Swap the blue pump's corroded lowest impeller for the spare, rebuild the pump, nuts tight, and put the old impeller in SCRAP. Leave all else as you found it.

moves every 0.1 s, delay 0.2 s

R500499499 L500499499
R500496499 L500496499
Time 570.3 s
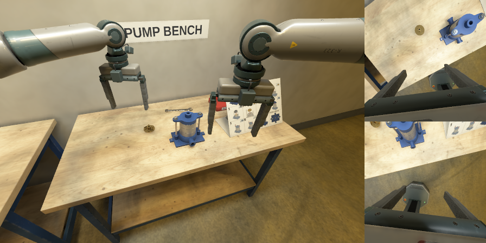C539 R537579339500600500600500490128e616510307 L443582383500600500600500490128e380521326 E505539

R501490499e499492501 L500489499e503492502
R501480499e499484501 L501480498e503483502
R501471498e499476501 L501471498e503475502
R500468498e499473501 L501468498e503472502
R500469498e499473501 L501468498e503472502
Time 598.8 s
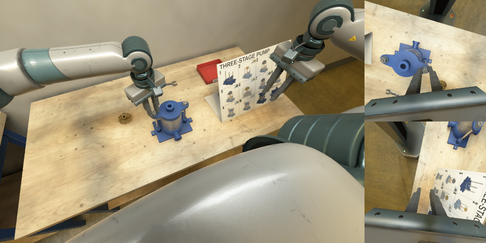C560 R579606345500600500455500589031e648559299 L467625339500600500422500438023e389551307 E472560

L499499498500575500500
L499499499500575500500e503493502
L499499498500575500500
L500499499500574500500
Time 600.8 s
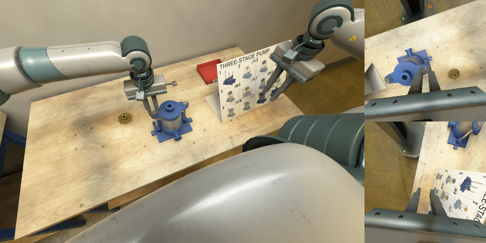C560 R579606345499600500455500589031e647559299 L467625339501600500405500467016e388550307 E472560

L499499499500425500500
L499499499500425500500
L499499499500425500500
L499499499500425500500
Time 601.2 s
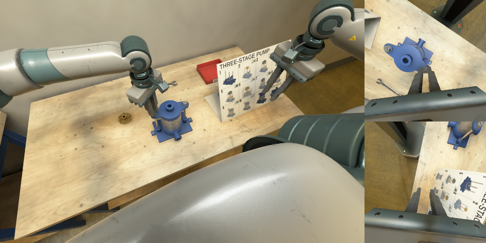C560 R579606345499600500455500589031e647559299 L467625339501600500460500408016e388551306 E472560

L499499499500425500500e503505501
L499499499499425500500
L499499499499425500500
L499499499499425500500
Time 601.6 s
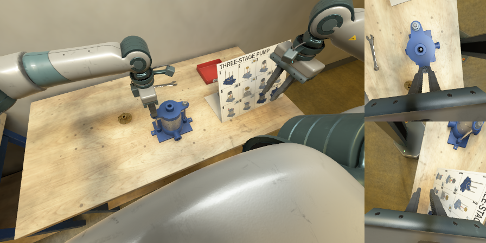C560 R579606345499600500455500589031e647559299 L467625339500600500541500409016e388554306 E472560

L499499499500425500500
L499499499500425500500e502507500
L499499499500425500500
L499499499500424500500
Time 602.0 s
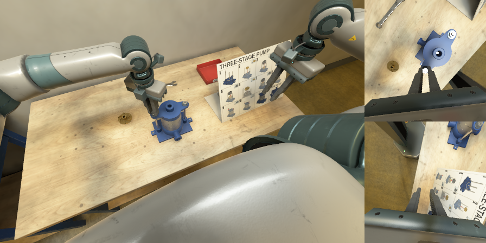C560 R579606345499600500455500589031e647559299 L467625339500600500595500468016e388556306 E472560

L499499499500424500500
L499499499500425500500
L499499499500427500500e503510500
L499500499500444500500
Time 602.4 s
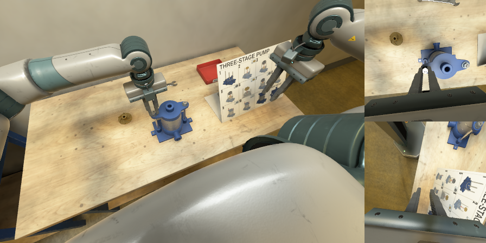C560 R579606345499600500455500589031e647559299 L467625339500600500587500549016e389559306 E472560

L499500499500466500500
hold
hold
hold
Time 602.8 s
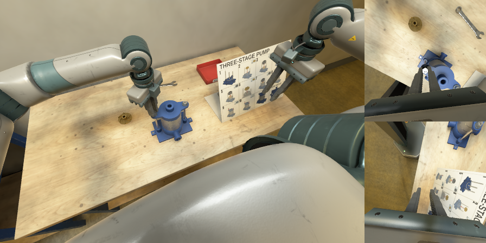C560 R579606345499600500455500589031e647559299 L467625339500600500546500589016e389562305 E472560

hold
L499500499500523500510
L499500499500546500507
L500499498500565500500e500489502
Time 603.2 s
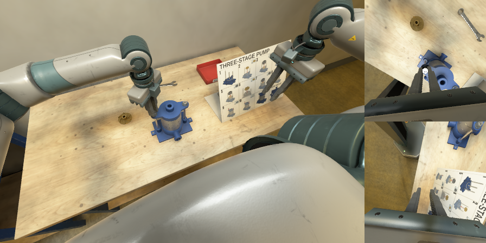C560 R579606345499600500455500589031e647559299 L467625339500600500544500590021e389562305 E472560

L500498498500572500500
L500498498501574500500
L500499498501575500500
L500499498500575500500
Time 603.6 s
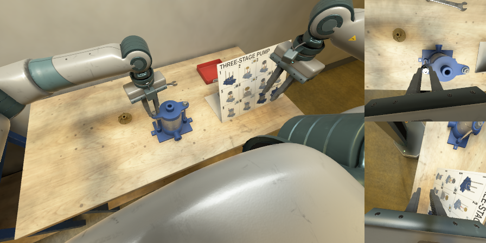C560 R579606345500600500455500589031e648559299 L467625339500600500591500543023e389559306 E472560

L499499498500575500500e501489502
L499499499500575500500
L500499499500575500500
L500499499501575500500
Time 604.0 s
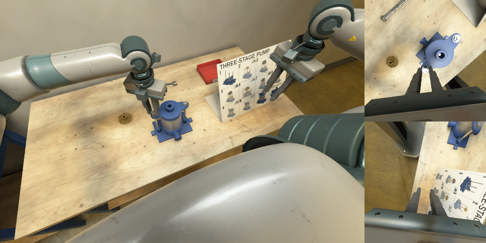C560 R579606345500600500455500589031e648559299 L467625339500600500592500462023e389556306 E472560

L500499498501575500500
L499499498500575500500
L499499498500575500500e502491502
L499499499500575500500
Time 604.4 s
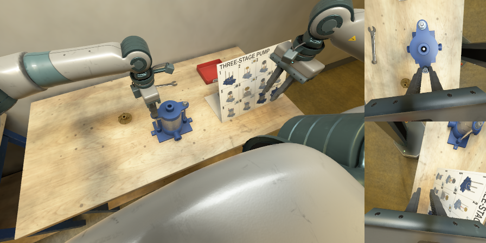C560 R579606345500600500455500589031e648559299 L467625339500600500534500406023e388554306 E472560

L500499499501575500500
L500499499501575500500
L500499498500575500500
L500499498500575500500
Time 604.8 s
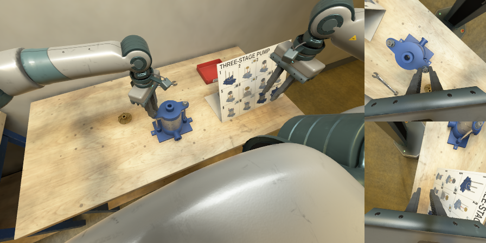C560 R579606345499600500455500589031e648559299 L467625339500600500454500411023e389551306 E472560

L500499498500575500500e501493501
L499499499500575499500
L499499499500576500500
L499499499500575500500
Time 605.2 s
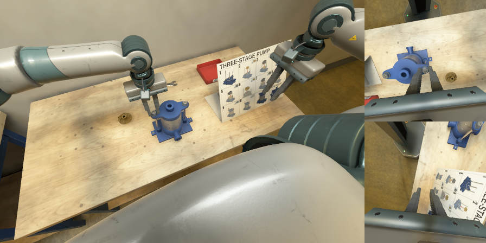C560 R579606345500600500455500589031e648559299 L467625339500600500403500474023e389550307 E472560

L500499499501575500500
L500499498500574499500
L500499498500557499500e502497501
L499499498500534500500
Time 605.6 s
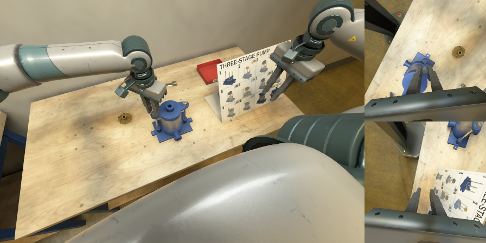C560 R579606345500600500455500589031e648559299 L467625339500600500416500554023e389548307 E472560

hold
hold
hold
hold
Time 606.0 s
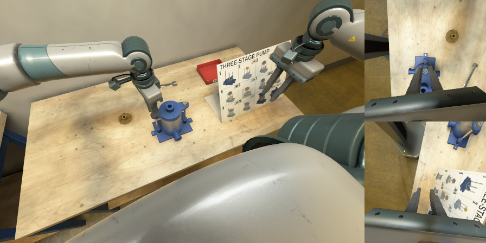C560 R579607345500600500455500589031e648559299 L467625339500600500443500582023e389547307 E472560

L500499499500477500477
L500499499500454500500
L500499499500435500500e500505500
L500499499500427500500
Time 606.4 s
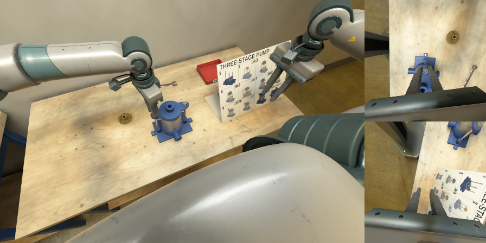C560 R579607345500600500455500589031e648559299 L467625339500600500435500576016e389548307 E472560

L500499499500425500500
L499499499500424500500e500502500
L499499499501425500500
L499499499501425500500
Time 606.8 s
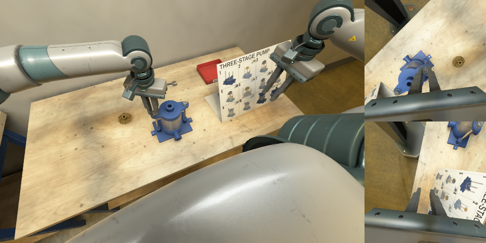C560 R579606345499600500455500589031e648559299 L467625339500600499400500508016e389549307 E472560

L499499499500425500500
L499499499500424500500
L499499499500424500500
L499499499500424500500
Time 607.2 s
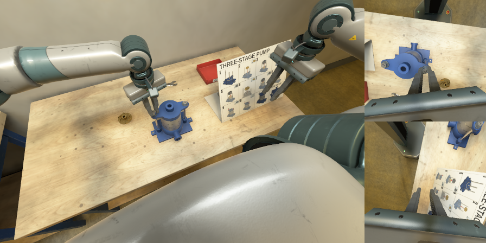C560 R579606345499600500455500589031e647559299 L467624339501600500427500432016e388550307 E472560

L499499499500424500500e501506500
L499499499500424500500
L499499499499425500500
L499499499499425500500
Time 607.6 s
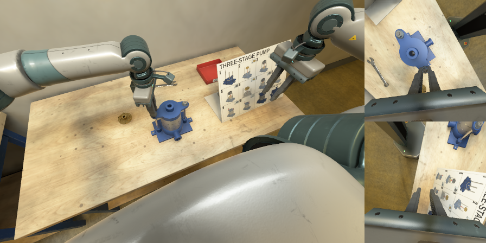C560 R579606345499600500455500589031e647559299 L467625339501600500503500400016e388552306 E472560

L499499498499425500500e501506500
L499499498500424500500
L499499498500424500500
L499499498500424500500
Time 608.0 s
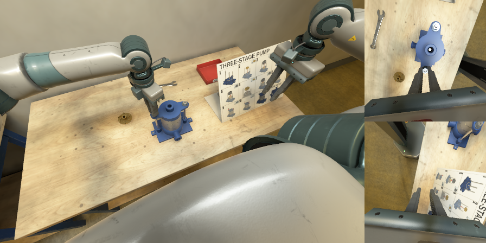C560 R579606345499600500455500589031e647559299 L467625339500600500576500435016e388555306 E472560

L499499498500425500500
L499499498500425500500e502508500
L499499498500425500500
L499499498500428500500
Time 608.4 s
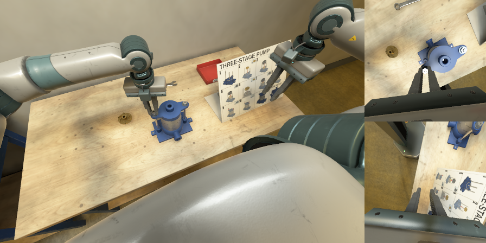C560 R579606345499600500455500589031e647559299 L467624339500600500599500512016e388557306 E472560

L500498498500447499500
L500497498
hold
L500498499500496500500
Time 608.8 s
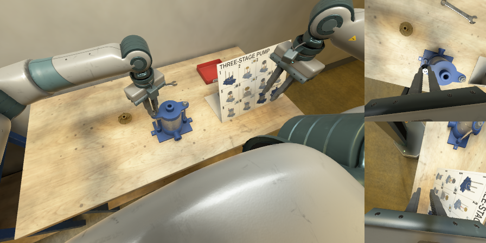C560 R579606345499600500455500589031e648559299 L467624339500600500567500575016e389560306 E472560

hold
hold
hold
hold
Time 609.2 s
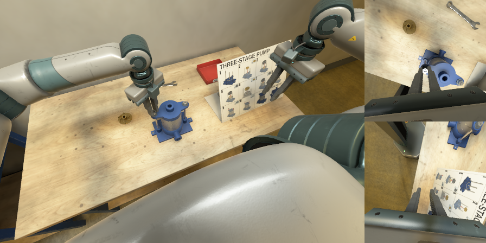C560 R579606345500600500455500589031e648559299 L467624339500600500562500579016e389560305 E472560

L499499498
R492500499500499499500 L498492498
R480502500500497499500 L497480498
R461505501500494499500 L487476497
R442508503500491500500 L470482494
R427510504500489500500 L452499491e462497476
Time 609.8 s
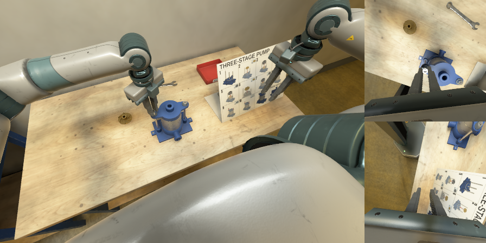C560 R577606345500600500454500589031e647557301 L467622339500600500562500579016e388559306 E472560

R419510504500487501500 L439517489e454507467
R415511504500487501500e436447587 L433531488e452515461
R414512504500487501500 L431539487e453521456
R414512504500487501500 L430542487e456521454
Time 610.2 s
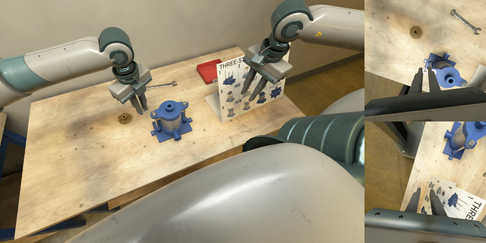C560 R557610347501600500445501583031e637543324 L455620337500600501562499579016e378557299 E472560

R414512504500486501500 L430543486e459521452
R415512504500486502500 L429543486e461519450
R416512504500487502500 L429543487e465516451
R424510503500488502500 L430543487
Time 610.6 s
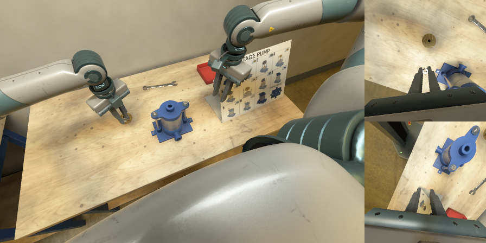C560 R530614349502600500433501574031e612528350 L433633334501600500562500579016e363564285 E472560

R438508502500491501500 L433542488
R457505501500493501500 L444542489
R476503500 L459542491
L476542494
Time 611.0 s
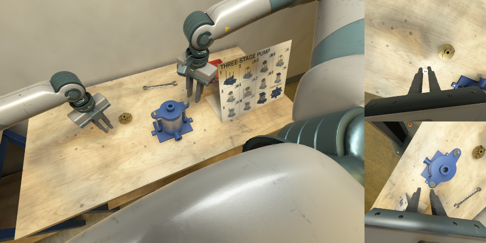C560 R507617351501600500424501565031e585523365 L411647331501600500562500579016e353569269 E472560

L489539497
L496533499
L499525499e505511502
L500516499
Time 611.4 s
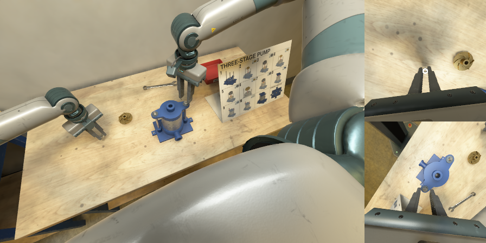C560 R500618352501600500421501562031e579524367 L401661329501600500562500579016e351575262 E472560

hold
L501503499500500500500
hold
hold
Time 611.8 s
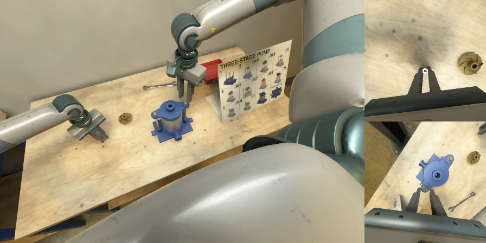C560 R500618352500600500421501562031e579524367 L400667329500600500562500579016e352578262 E472560

hold
R500499499
hold
R501499499
hold
hold
L500499499
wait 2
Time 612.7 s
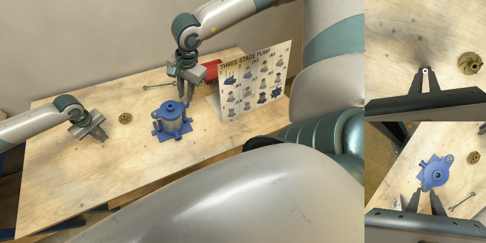C560 R500618352500600500421500562031e579524367 L400667329500600500562500579016e352577262 E472560

hold
R502509499 L501500499500500500514
R502518499 L501498499
R502523499 L501488499500502500500
R501520500 L500474499500507500500
R501513499 L500455499501523500500
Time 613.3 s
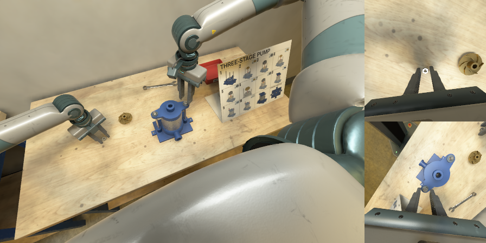C560 R501621352501600500422501562031e579525368 L400667329500600500562500579030e352578262 E472560

L500441499501537500500
L500442499500542500500
R500500499 L500452499499536500500e494469504
L501471498499524500500e498480505
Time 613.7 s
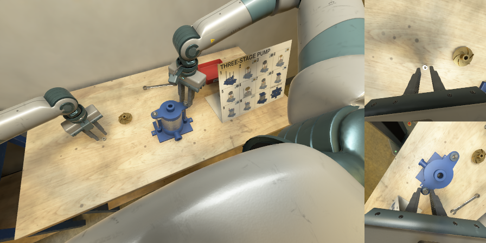C560 R501626352501600500421501562031e579529368 L400656329500600501576499565030e349571262 E472560

L500485499e499488503
hold
hold
hold
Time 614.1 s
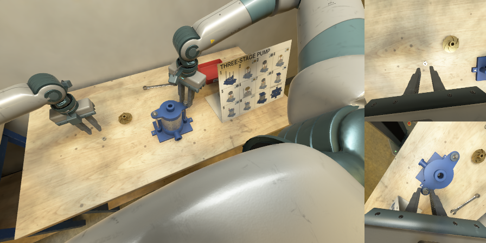C560 R501626352500600500421501562031e579529368 L400644329500600500593500538030e348563263 E472560

hold
hold
L501499499
L502499500
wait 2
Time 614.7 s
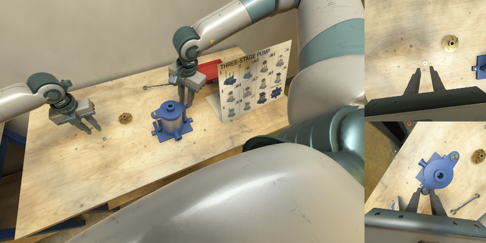C560 R501626352500600500421500562031e579529368 L400644329500600500593500537030e348563263 E472560

hold
hold
R500499498501477500470e499498501
R500499498501454501500
R499499498500436500500e497495501
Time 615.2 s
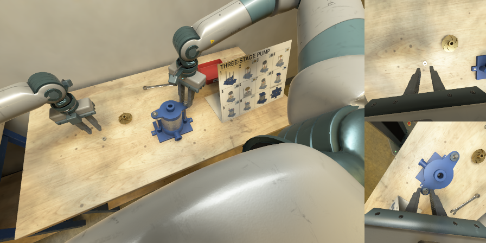C560 R501626352500600500421500562031e579529368 L400644329500600500593500537030e348563263 E472560

R500499498500429500500
R500499498500427500500e496494500
R500499498500426500500
R501499498500425500500e498495500
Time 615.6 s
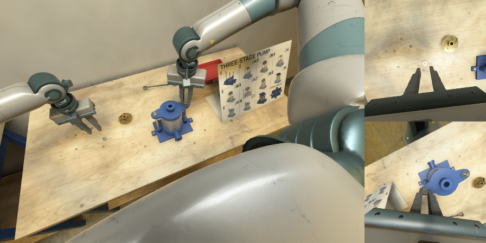C560 R501626352500600500400500509017e578528368 L401644329500600500593500537030e348563263 E472560

R501499498500425500500
R501499498500425500500e497495500
R501499498500425499500
R501499498500425499500
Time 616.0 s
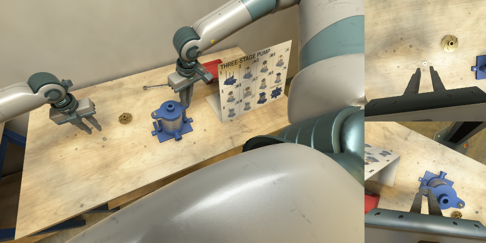C560 R501626352500600500425500433016e578526368 L401644329500600500593500537030e348563263 E472560

R501499498500425499500e497496501
R501499498500425499500
R501499499500425499500e497494501
R501499499500426500500
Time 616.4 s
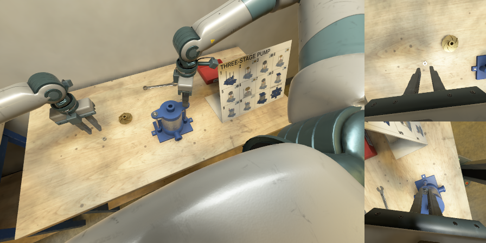C560 R501626352500600500499500400016e577525368 L401644329500600500593500537030e348563263 E472560

R501499499500426500500e497496500
R501499499500426500500
R501499499500425500500e497495500
R501499499501425500500
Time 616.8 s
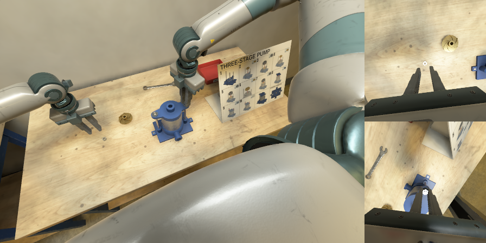C560 R501626352500600500573500431016e577524368 L401644329500600500593500537030e348563263 E472560

R501499499501425500500e494494499
R501499500501425500500
R500499500501425499500
R500499500501425499500e495497501
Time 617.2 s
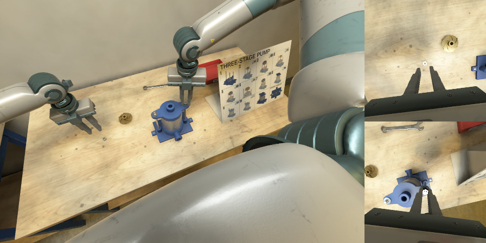C560 R501626351500600500600500507016e576523368 L401644329500600500593500537030e348563263 E472560

R500499499501425500500
R500499499500425500500e495495500
R500499499500429500500
R500499499500448500500
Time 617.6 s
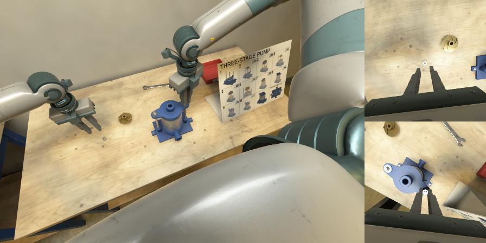C560 R501626352500600500562500578016e576521368 L400644329500600500593500537030e348562263 E472560

hold
hold
hold
hold
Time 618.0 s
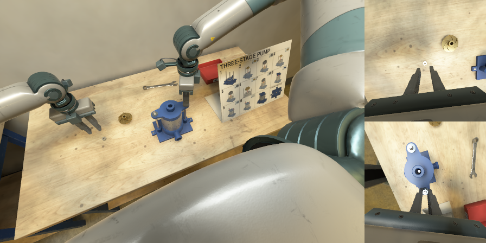C560 R501626352500600500504500600016e575520368 L400644329500600500593500537030e348563263 E472560

hold
R499499498500523500510e507523503
R499499499500546500507e510531503
R501500499500565500500
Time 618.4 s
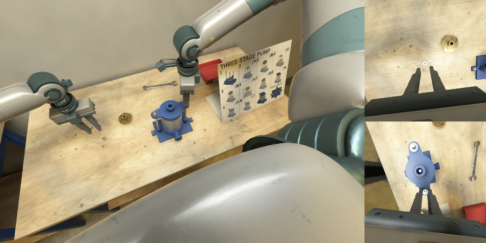C560 R501626352500600500501500600016e575520368 L400644329500600500593500537030e348562263 E472560

R502500500501572500500
R501499499501574500500e502509501
R501499498500575500500
R500499498500575500500e500503501
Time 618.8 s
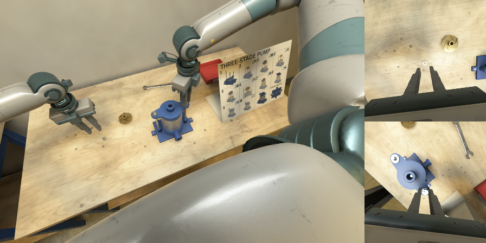C560 R501626352500600500556500583023e578528368 L400644329500600500593500537030e348563263 E472560

R500499499500575501500
R500499499500575500500e500503501
R500500499500575501500
R500500499500575500500e500504501
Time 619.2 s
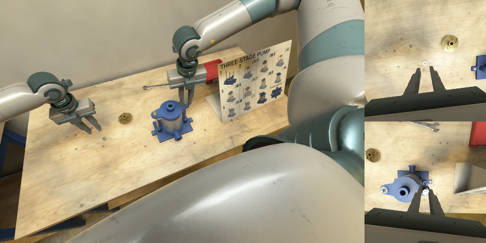C560 R501626352500600500599500515023e579530368 L400644329500600500593500537030e348563263 E472560

R500499499500575500500
R500499499500575500500e501503501
R500499499500575501500
R500499499500575501500e502504500
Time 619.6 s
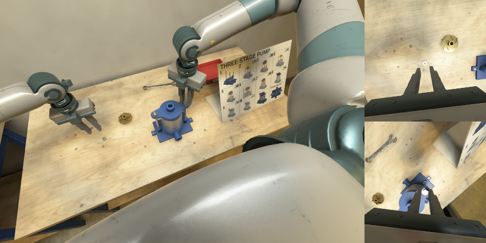C560 R501626352500600500578500437023e579531368 L400644329500600500593500537030e348563263 E472560

R501499498500575500500
R500499498500575500500
R500499499500575500500e498504500
R500499499501575500500
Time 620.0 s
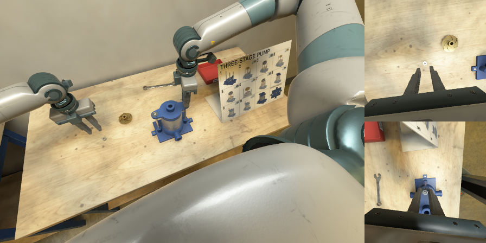C560 R501626352500600500506500400023e580533368 L400644329500600500593500537030e348563263 E472560

R500499499501575500500
R501499499500575500500e499504500
R501499499500575500500
R501499499500575500500
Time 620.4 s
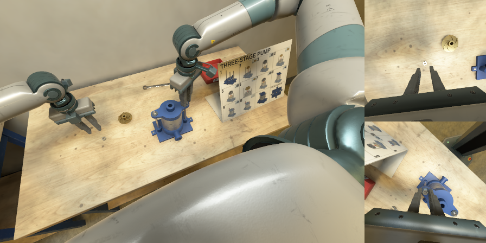C560 R501625352500600500431500428023e580533368 L401643329500600500593500537030e348562263 E472560

R500499499500575500500e501504501
R500500499500574500500
R500500499501557500500
R500500499501534500500
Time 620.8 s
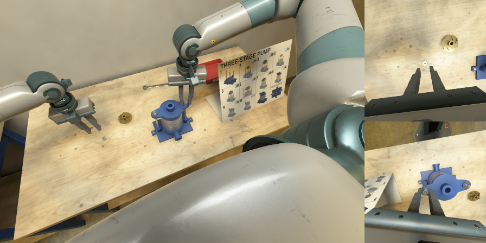C560 R501625352500600500400500503023e581535368 L400643329500600500593500537030e348562263 E472560

hold
hold
hold
hold
